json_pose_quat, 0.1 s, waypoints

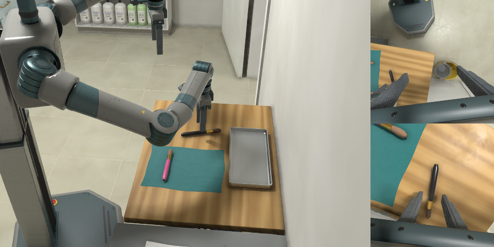R 656 -102 53, 0 0 -100, 1 100 0, 49. L 524 179 300, 0 0 -100, 0 100 0, 128. Camera 300 -1479 1128, 16 78 -60, 98 -21 0
{"right": {"position": [0.656, -0.102, 0.053], "rotation": [0.001, -0.007, -1.000, -0.002], "gripper": 0.049}, "left": {"position": [0.524, 0.179, 0.300], "rotation": [0.001, 0.000, -1.000, 0.000], "gripper": 0.128}}

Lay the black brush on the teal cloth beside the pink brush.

{"right": {"position": [0.657, -0.103, 0.050], "rotation": [0.002, -0.004, -1.000, -0.003]}, "left": {"position": [0.525, 0.179, 0.299]}}
